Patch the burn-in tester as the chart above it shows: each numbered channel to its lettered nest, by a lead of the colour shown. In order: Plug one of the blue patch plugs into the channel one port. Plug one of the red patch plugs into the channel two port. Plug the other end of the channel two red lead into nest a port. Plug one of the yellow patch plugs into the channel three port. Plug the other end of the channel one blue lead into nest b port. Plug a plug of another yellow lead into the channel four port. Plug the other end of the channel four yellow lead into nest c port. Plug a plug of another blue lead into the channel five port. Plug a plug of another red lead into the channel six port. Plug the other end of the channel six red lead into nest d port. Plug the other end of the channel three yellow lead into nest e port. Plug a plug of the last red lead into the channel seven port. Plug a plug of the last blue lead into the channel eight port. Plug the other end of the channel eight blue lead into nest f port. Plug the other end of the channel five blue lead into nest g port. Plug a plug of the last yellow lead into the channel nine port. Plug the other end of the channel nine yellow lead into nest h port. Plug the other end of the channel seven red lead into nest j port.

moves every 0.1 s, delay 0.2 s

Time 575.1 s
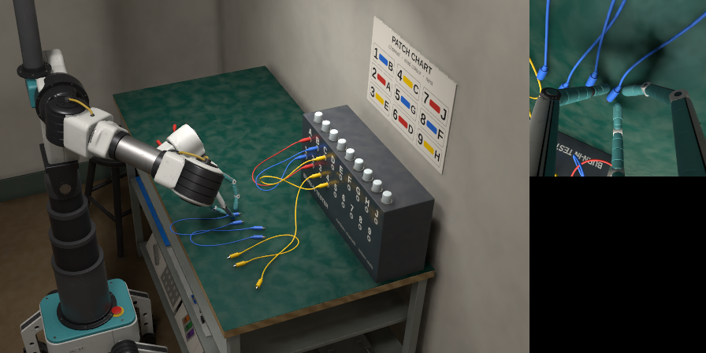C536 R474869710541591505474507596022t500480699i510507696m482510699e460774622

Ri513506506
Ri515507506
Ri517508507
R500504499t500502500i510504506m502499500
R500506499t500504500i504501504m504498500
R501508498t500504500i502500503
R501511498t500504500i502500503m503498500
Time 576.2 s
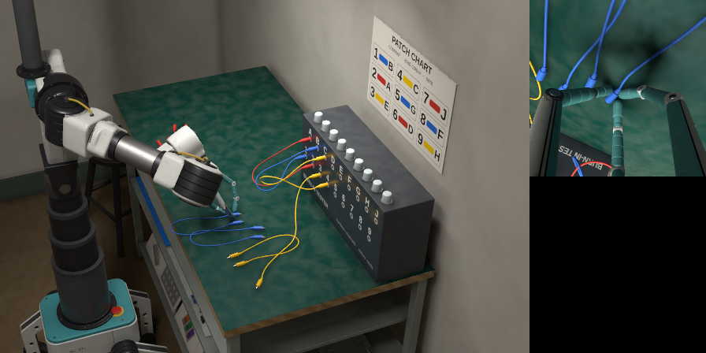C536 R474870710542591504474507596012t500485698i505506696m488507699e460775622

Rt500497501m505497499
Rm505497499
Rt500500501i504500503m505497498
Rt500508499i495495500m514492494
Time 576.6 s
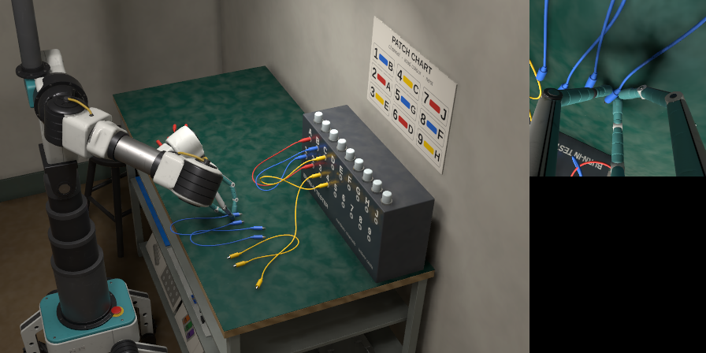C536 R474870710542590504474508596009t500484698i505505695m491505700e460775623

Rt500516495i486491495m523487489
Rt500518495i484489493m524486488
Rt500517495
R500510499
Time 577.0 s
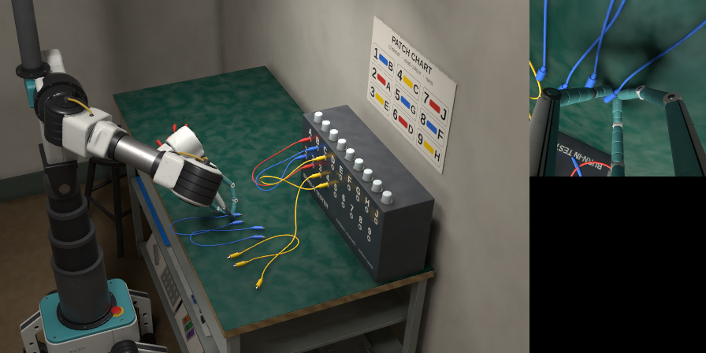C536 R474870710542590504474508596005t500485697i503504695m494503698e460775623

R499502499
R499490500
R501470499500499501500e497481491
R505449498499498500500e497467488
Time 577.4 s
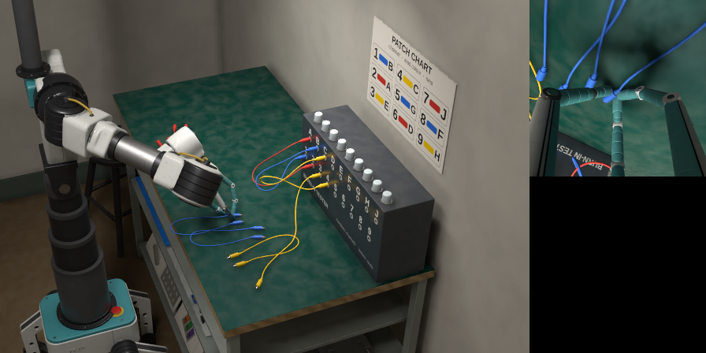C536 R474870710542591504474508596004t500485697i502504695m494503698e460775622

R513434494497495499500t500510497i492494497m515491493
R523431488496493500500
R535435482494491500500
R545442477494491499500i491493496
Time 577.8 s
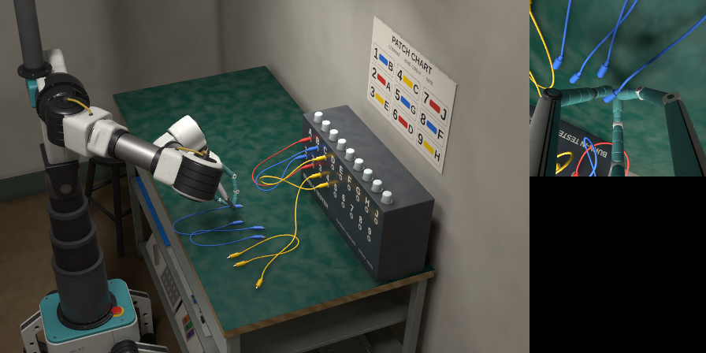C536 R478853708541591504470510595005t500485697i503504696m495504698e459764618

R554452473494490499500
R560463470494490499500
R565477467494490498500e483488478
R567490468494490498500e489494486
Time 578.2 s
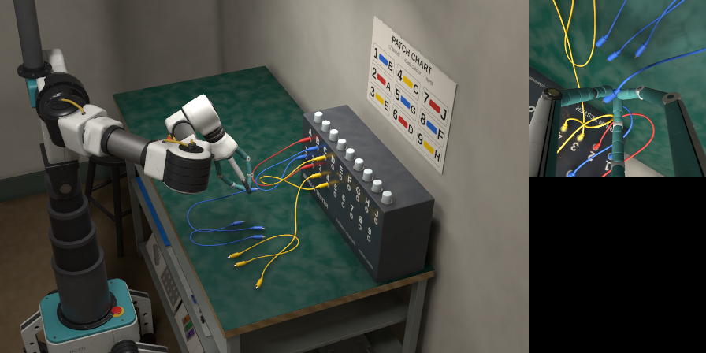C536 R492838701542591503462515591005t500485697i503504696m495504698e453755609

R569506474494491498500e496499496
R569518483494492498500e507503509
R568522498495494498500e516505521
R564520510497496498500t500513496i488492494m517489491e523504532
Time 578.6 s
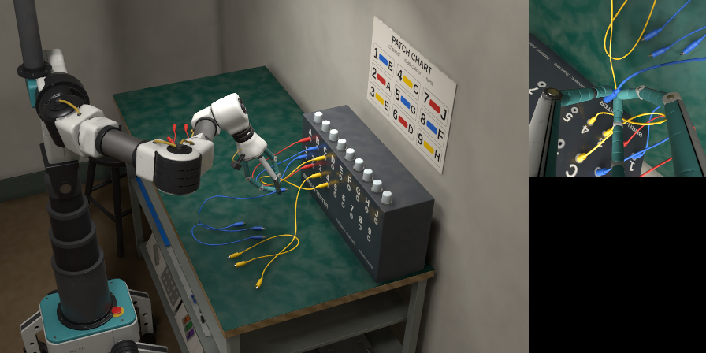C536 R516837691542591501452522585005t500485697i503504696m495504698e451753607

R554513516498497498500t500515495i486491493m519487490
R542506516t500517494i484489491m522486488
R525501511i484490492
R512499506t500510497i492494496m514491493
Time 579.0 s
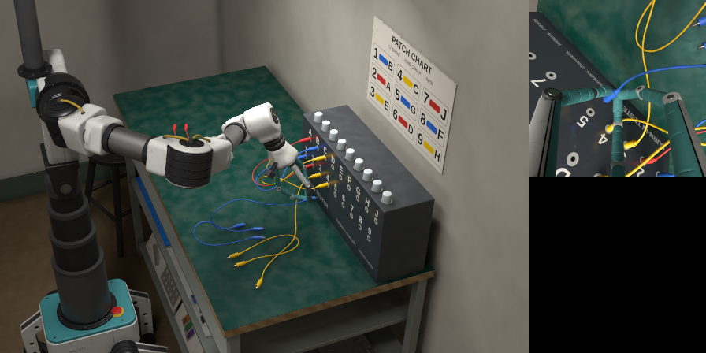C536 R533842693543590500449524582004t500485697i503504696m495503698e458754617

Ri492494497
hold
Rt500511497
hold
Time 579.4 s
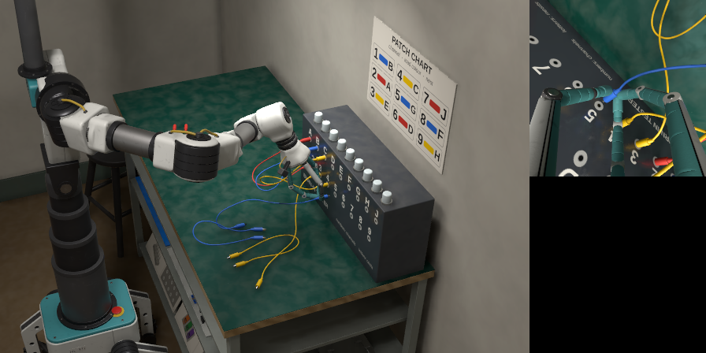C536 R538842695544590500449525582005t500485697i503504696m495503698e459754619

hold
hold
hold
R498499500
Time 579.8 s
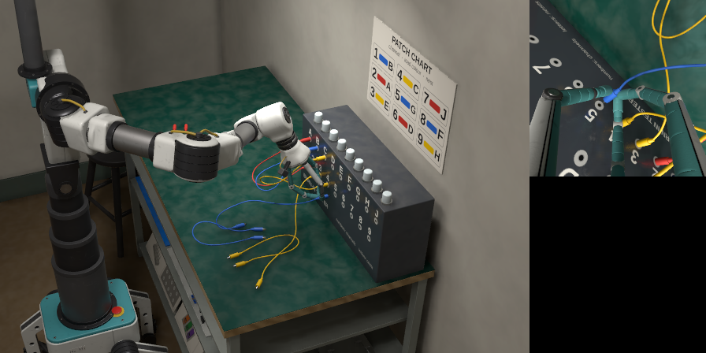C536 R538842695544590500449525582005t500485698i503504696m495504698e459754619

hold
hold
R498498501
hold
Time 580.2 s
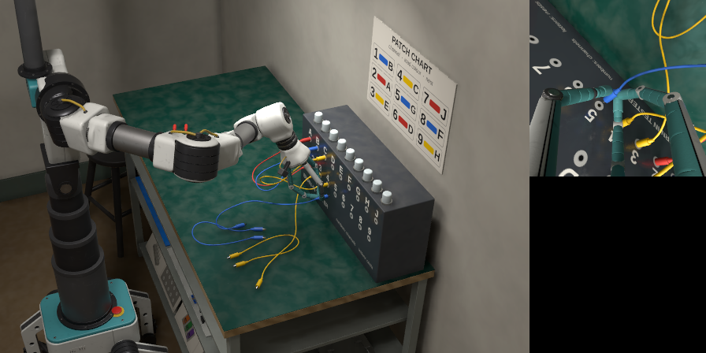C536 R538842695544590500449525582005t500485698i503504696m495504698e459754619

R499498501t500513495i488492494m517488491
R501498502t500515495i486491493m519487490
R503498503500500501500t500517495i484490493m520486490
R505498504
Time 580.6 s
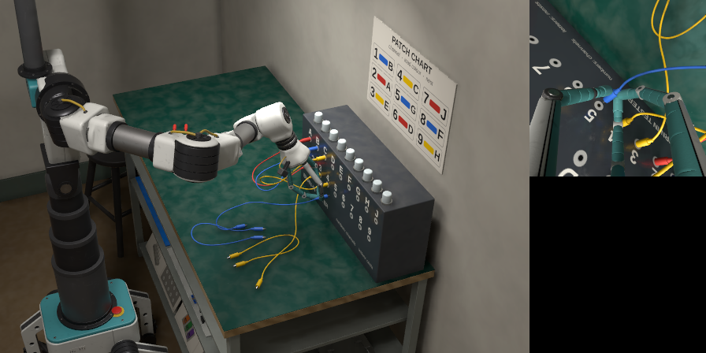C536 R538842695544590500449525582005t500485697i503504696m495504698e459754619

R506498504i485490493
R506498504500500501500m522486489
R506498503
R506498503
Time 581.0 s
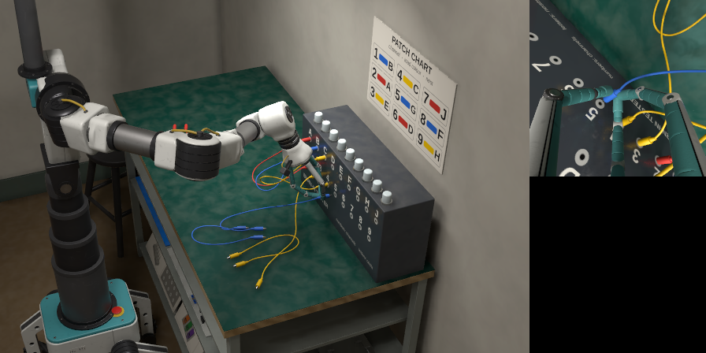C536 R540842696543590500448525582004t500486698i502504696m494504699e460754621

R506498503502500501500
R505498502504500501500
R504498501507500502500
R505497500509500503500t500517494i483488492m522485488
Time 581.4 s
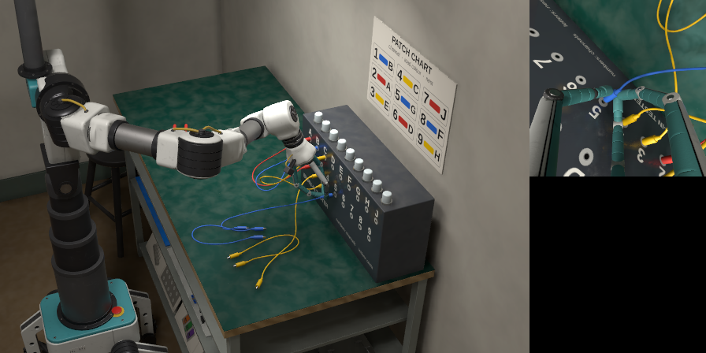C536 R542842697542591501448523582004t500486698i503504696m495504699e461754622

R505497500510500503500t500520492i480486489m525483486
R505497500510500504500t501523491i477484487m528481484
R505497500510500504500t501524490i475483485m529480482
R506497500510500504500i475483486
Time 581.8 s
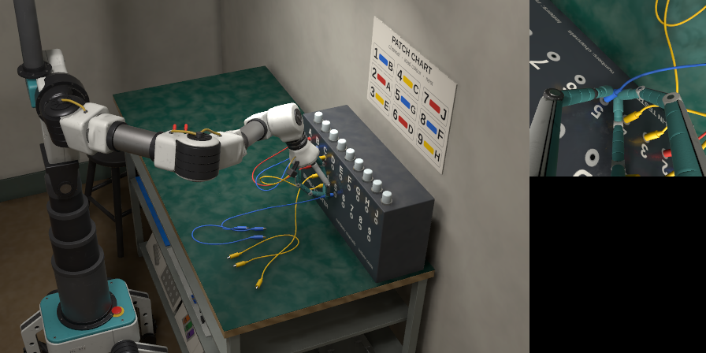C536 R543842697538592510448512584004t500486697i503505696m496504699e459755619

R506498500511500503500t501523491i476484487
R506497500511500503500
R506497500511500503500
R506497500511500503500
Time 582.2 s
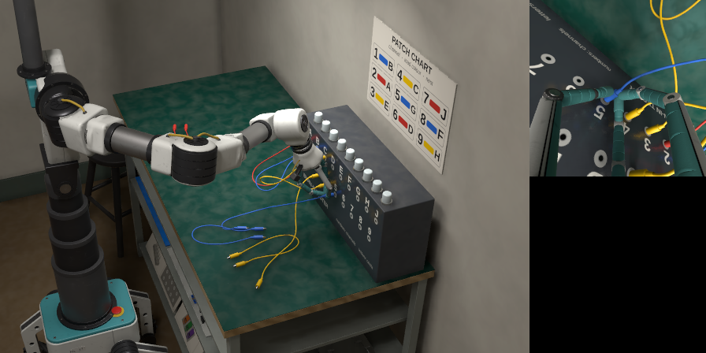C536 R543842697534592519447502585004t500487697i503505696m496504699e458756616

R507497500511500503500e496501494
R507498501511499503500
R507498501511499503500
R507498501510500503500
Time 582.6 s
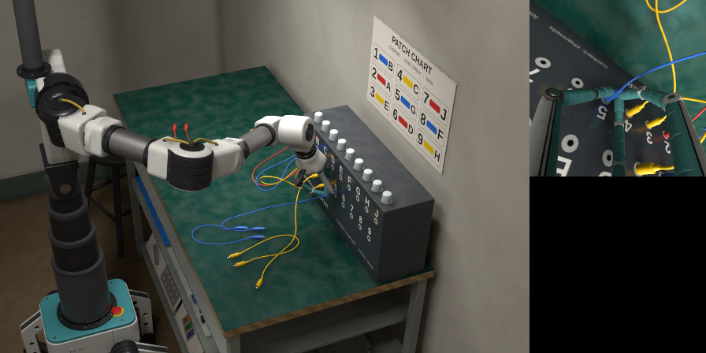C536 R544841697530591529448490585004t500487697i504506696m496505698e456756614

R508497501510500503500t501521492i475482486m527478483
R508497502509500502500
R508497502509500502500m529480482
R508497503508500501500
